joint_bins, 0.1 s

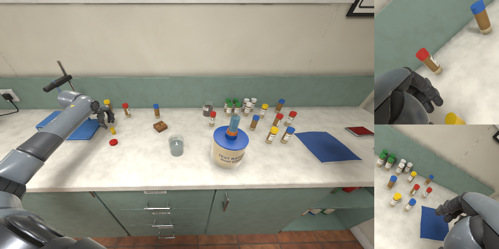R joints 4 126 22 115 111 -64 38, 520 -313 376, 0 0 -100, 100 0 0, 96, tips 17 -13 122, 29 106 123, 6 107 125, -18 107 121. L joints 1 68 10 86 61 -63 10, 532 635 75, 0 0 -100, -96 -28 0, 36, tips 17 -21 123, 26 -73 125, 6 -73 124, -13 -40 67. Torso joints 657. Head 21 39. Camera 130 31 544, 73 28 -62, 36 -93 0

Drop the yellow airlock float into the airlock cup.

129 127 128 128 128 128 128 255 128 128 128 128 128 128 128 128 128 128 128 128 128 126 125 127 126 131 128 95 128 128 128 128 128 128 128 128 128 128 128 128 128 128 128
